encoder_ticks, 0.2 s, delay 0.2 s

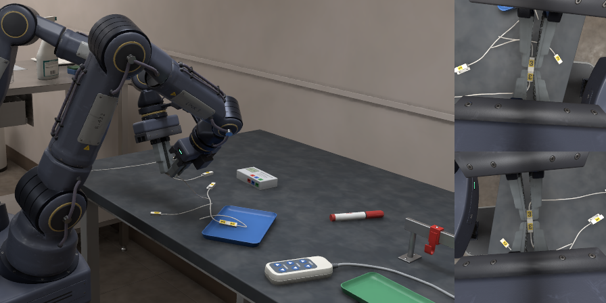R joints 5 13 -11 105 26 70 64, 406 -194 93, 1 68 -73, 100 0 1, 9. L joints -52 41 -12 84 11 55 126, 406 -161 92, 0 -36 -93, -100 0 0, 9. Torso joints 413. Camera -554 -1197 568, 72 63 -29, 67 -74 4
2102,2199,1926,3240,2346,2845,2772,9,1462,2514,1910,3007,2168,2675,3485,9,413

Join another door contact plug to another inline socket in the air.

2102,2201,1931,3245,2357,2847,2766,0,1465,2509,1914,3017,2174,2662,3478,0,413
